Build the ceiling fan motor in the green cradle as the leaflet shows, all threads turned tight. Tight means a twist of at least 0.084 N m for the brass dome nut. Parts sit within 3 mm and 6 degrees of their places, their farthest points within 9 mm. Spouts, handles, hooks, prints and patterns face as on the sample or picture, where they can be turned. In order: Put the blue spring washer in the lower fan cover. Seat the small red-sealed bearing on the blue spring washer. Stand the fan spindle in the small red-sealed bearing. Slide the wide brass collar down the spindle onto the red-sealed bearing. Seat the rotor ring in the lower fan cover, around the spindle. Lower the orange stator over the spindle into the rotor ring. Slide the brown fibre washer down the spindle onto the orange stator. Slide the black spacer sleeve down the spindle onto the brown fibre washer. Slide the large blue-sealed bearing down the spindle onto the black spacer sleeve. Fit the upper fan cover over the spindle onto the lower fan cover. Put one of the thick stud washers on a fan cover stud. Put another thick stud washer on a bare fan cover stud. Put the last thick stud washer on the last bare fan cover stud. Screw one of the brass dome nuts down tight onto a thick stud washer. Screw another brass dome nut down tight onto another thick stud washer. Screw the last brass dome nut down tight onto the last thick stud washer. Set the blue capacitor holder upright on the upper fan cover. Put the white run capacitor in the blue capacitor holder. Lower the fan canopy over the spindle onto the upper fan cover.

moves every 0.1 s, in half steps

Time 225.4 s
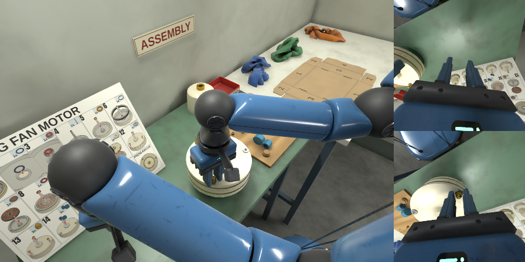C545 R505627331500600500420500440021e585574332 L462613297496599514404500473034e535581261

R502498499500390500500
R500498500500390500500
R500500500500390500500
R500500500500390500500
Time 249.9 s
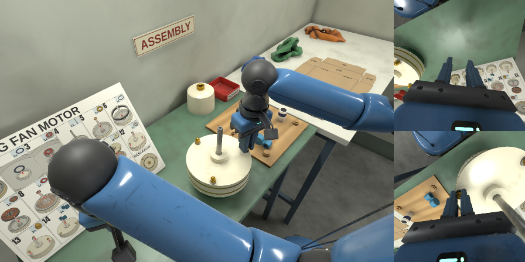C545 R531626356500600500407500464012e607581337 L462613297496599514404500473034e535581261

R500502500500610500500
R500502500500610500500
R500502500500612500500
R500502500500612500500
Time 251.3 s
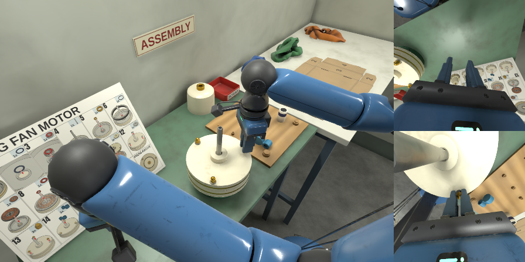C545 R531626356500600500486500599012e607581337 L462613297496599514404500473034e535581261

hold
hold
R500498500500476500500
R500498500500432500500
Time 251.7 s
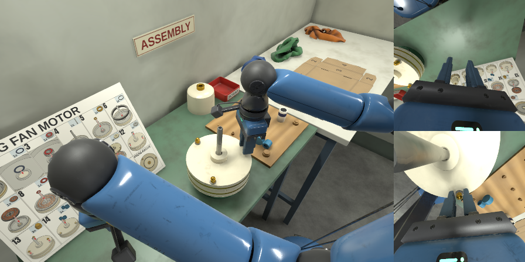C545 R531627356500600500479500598021e607581337 L462613297496599514404500473034e535581261

R500498500500400500500
R500500500500392500500
R500500500500390500500
R500500500500390500500
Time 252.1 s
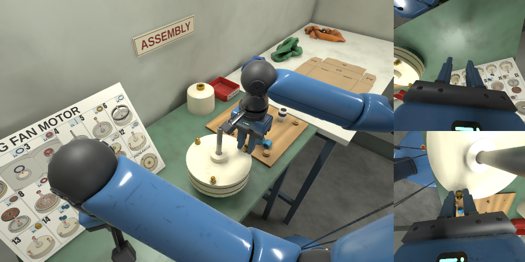C545 R531627356500600500415500553021e607581337 L462613297496599514404500473034e535581261

R500500500498390501500
R500500500498390501500
R500500500500390500500
R500498500500390500500
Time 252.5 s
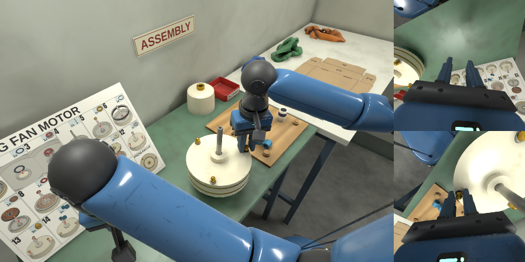C545 R531627356500600500404500473021e607581337 L462613297496599514404500473034e535581261

R500498500500390500500
R500500500500390500500
R500500500500392500500
R500500500500392500500
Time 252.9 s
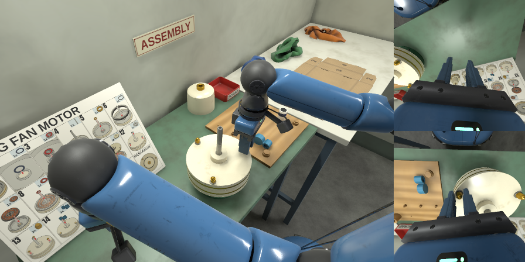C545 R531627356500600500455500411021e607581337 L462613297496599514404500473034e535581261

R502500499500390500500
R502500499500390500500
R500498500500390500500
R500498500500390500500
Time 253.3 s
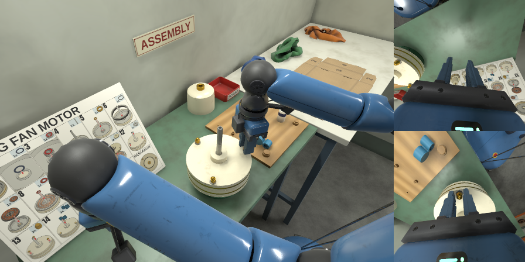C545 R531627356500600500537500407021e607581337 L462613297496599514404500473034e535581261

R500500500500390500500
R500500500500390500500
R499500498500390500500
R499500498500390500500
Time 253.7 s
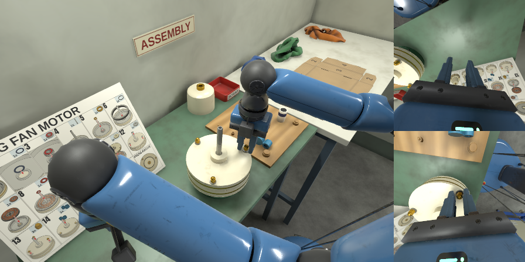C545 R531627356501600500594499465021e607581337 L462613297496599514404500473034e535581261

R500500500500390500500
R500498500500390500500
R500498500498404501500
R500500500498426501500
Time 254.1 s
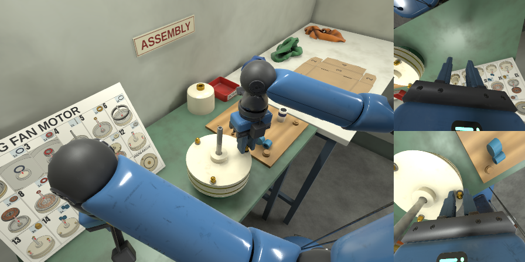C545 R531626356501600500593499536021e607581337 L462613297496599514404500473034e535581261

R501500502500452500500
R502500499
R502500499501496502500
hold
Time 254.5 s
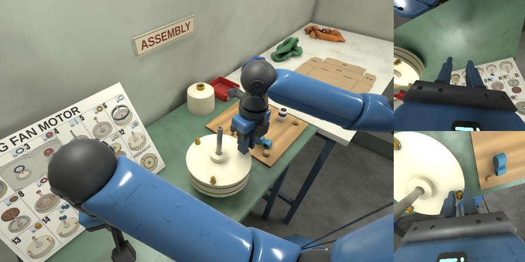C545 R531627356500600500579500561021e607581337 L462613297496599514404500473034e535581261

R500500500500500500479
hold
hold
R500498500
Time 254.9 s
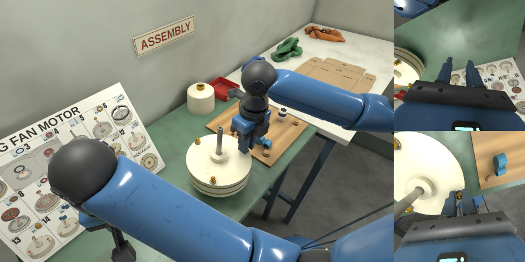C545 R531627356500600500579500562012e607581337 L462613297496599514404500473034e535581261

hold
hold
R500498500500526500500
R500498500500570500500
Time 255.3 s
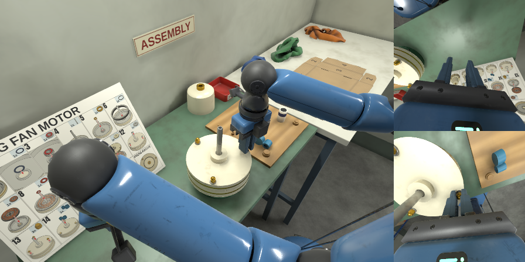C545 R531627356500600500587500549012e607581337 L462613297496599514404500473034e535581261

R500498500500598500500
R500498500500608500500
R500498500500610500500
R500498500500610500500
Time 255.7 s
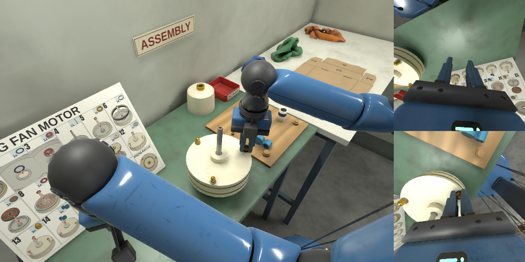C545 R531627356500600500595500469012e607581337 L462613297496599514404500473034e535581261

R500498500500610500500
R500498500500610500500
R500498500500610500500
R500498500500610500500
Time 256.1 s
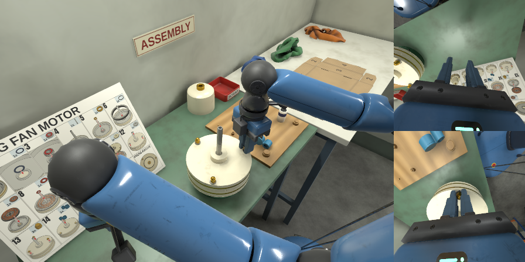C545 R531627356500600500541500409012e607581337 L462613297496599514404500473034e535581261

R500498500500610500500
R500498500500610500500
R500498500500610500500
R500498500500610500500
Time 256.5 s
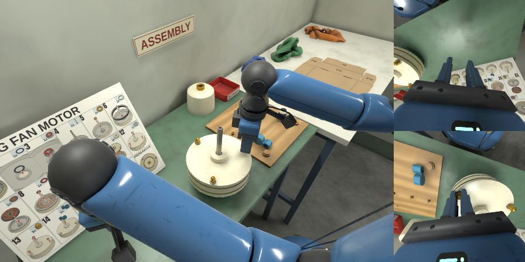C545 R531627356500600500459500409012e607581337 L462613297496599514404500473034e535581261

R500498500500610500500
R500498500500608500500
R500498500500610500500
R500498500500610500500
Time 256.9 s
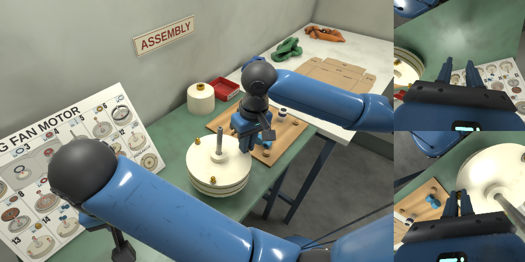C545 R531627356500600500405500469012e607581337 L462613297496599514404500473034e535581261

R500498500500610500500
R500498500500610500500
R500498500500610500500
R500498500500610500500
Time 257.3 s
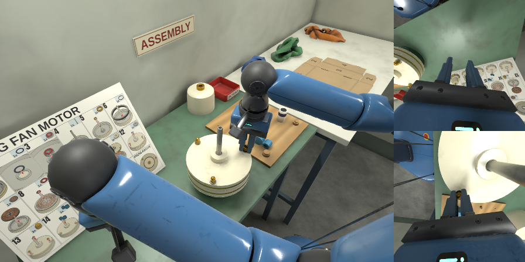C545 R531627356500600500413500550012e607581337 L462613297496599514404500473034e535581261

R500496500500610500500
R500496500500610500500
R500496500500598500500
R500496500500574500500
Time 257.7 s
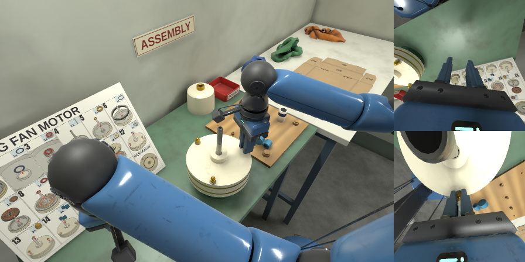C545 R531627356500600500472500596012e607581337 L462613297496599514404500473034e535581261

R500496500500546500500
R500496500500520500500
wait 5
R498494501
hold
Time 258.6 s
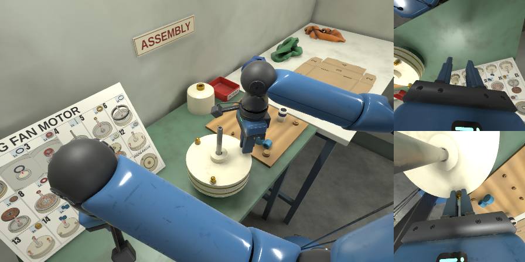C545 R531627356500600500486500599012e607581337 L462613297496599514404500473034e535581261

hold
R500500500
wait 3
R500500500500500500510
R500500500500500500509
hold
hold
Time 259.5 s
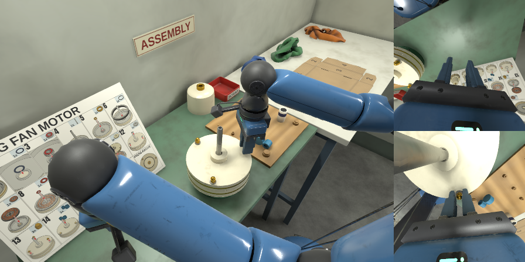C545 R531627356500600500486500599022e607581337 L462613297496599514404500473034e535581261

hold
hold
R502498499500484500500
R500494500500440500500
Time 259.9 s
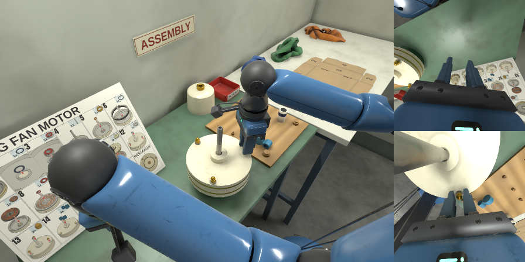C545 R531627356500600500481500598021e607581337 L462613297496599514404500473034e535581261

R498494501500404500500
R497496499500392500500
R499498498500390500500
R502500499500390500500
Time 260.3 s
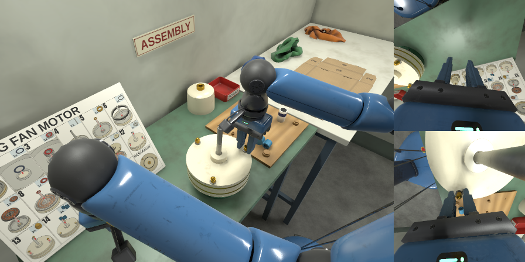C545 R530626356500600500424500565021e607581337 L462613297496599514404500473034e535581261

R502500499500392500500
R500500500500392500500
R500500500500390500500
R500500500500390500500
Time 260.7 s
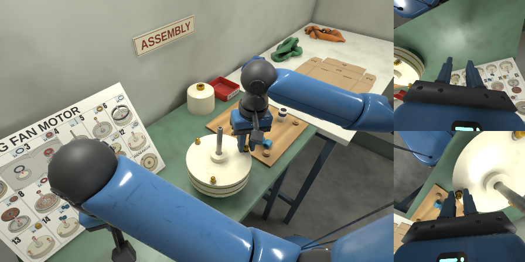C545 R531626356500600500403500477021e607581337 L462613297496599514404500473034e535581261

R500500500500390500500
R500498500500390500500
R500498500499390498500
R500500500499390498500
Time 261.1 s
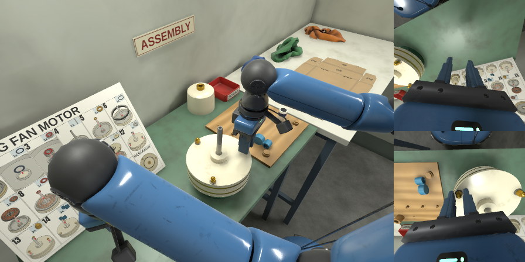C545 R530626356500600500452500412021e607581337 L462613297496599514404500473034e535581261

R500500500500390500500
R500500500500390500500
R502500499500390500500
R502498499500390500500
